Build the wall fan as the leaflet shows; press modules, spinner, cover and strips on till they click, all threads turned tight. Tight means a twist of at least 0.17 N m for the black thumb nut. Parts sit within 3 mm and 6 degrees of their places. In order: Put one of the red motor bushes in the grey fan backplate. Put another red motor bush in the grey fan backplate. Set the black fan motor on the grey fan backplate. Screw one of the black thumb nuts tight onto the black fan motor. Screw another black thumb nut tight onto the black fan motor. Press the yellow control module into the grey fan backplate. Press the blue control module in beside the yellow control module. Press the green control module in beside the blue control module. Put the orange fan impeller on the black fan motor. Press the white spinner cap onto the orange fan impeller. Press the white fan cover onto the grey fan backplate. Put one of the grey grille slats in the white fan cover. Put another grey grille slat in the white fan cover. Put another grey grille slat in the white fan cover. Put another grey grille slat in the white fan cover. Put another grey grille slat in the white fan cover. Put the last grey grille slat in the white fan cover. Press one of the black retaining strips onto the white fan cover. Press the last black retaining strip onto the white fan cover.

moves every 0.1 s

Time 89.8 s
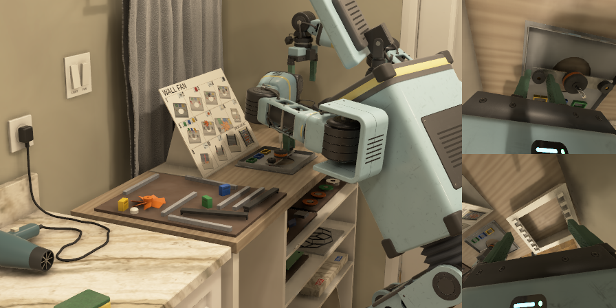C516 R565626901500600500570500572110e627592861 L550668839500600500460500408032e523616767

L500500500499442500500
L501500500500442500500e501497501
L500500500500442500500
L500499500500442500500e501495501
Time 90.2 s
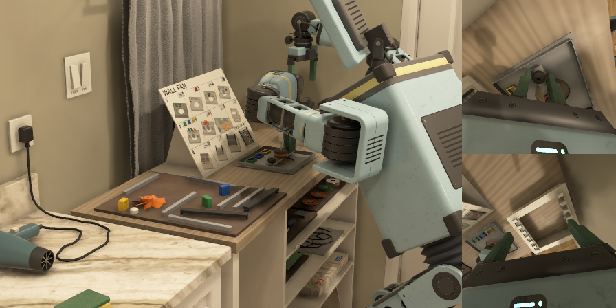C516 R565626901500600500570500572110e627592861 L550668839500600500544500410032e523615767

L500500500499442500500
L500500500499442500500
L500501500500441500500e501496501
L500500500500441500500
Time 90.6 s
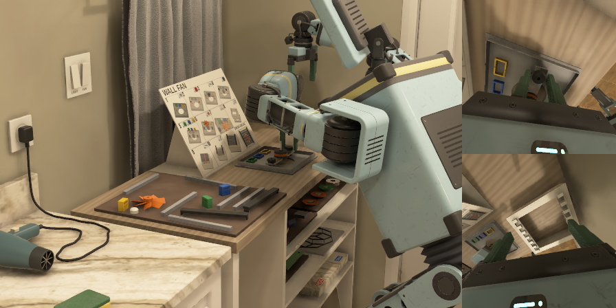C516 R565626901500600500570500572110e627592861 L550668839500600500597500477032e524613767

L500499500500442500500
L500500500500442500500e500496499
L500500500500442500500
L500500500500441500500e501494500
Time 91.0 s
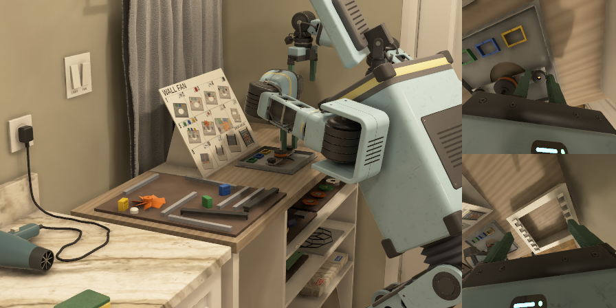C516 R565626901500600500570500572110e627592861 L550668839500600500580500560032e524612767

L500500500500441499500
L500500500500442499500
L500500500500442500500e501494500
L500500500499441500500
